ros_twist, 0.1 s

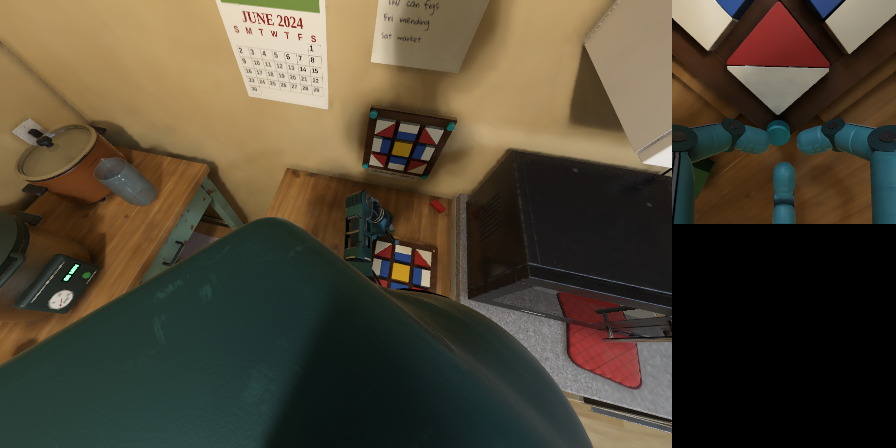R 400 270 41, 1 1 -100, -83 55 0, 26, tips 0 -22 136, 18 10 136, -18 11 137. Base. Head 54 62. Camera 68 52 846, 27 37 -89, 81 -59 0

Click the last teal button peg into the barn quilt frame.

twist: {linear: {x: -0.161, y: 0.099, z: 0.045}, angular: {x: 0.01, y: -0.01, z: 0.57}}
gripper: {position: 0.034}
thumb: {thumb_x: 0.000, thumb_y: 0.000, thumb_z: 0.000}
index: {index_x: 0.000, index_y: 0.000, index_z: 0.000}
middle: {middle_x: 0.000, middle_y: 0.000, middle_z: 0.000}
cmd_vel: {linear: {x: 0.000, y: 0.000}, angular: {z: 0.00}}
head: {pan: 0.00, tilt: 0.00}
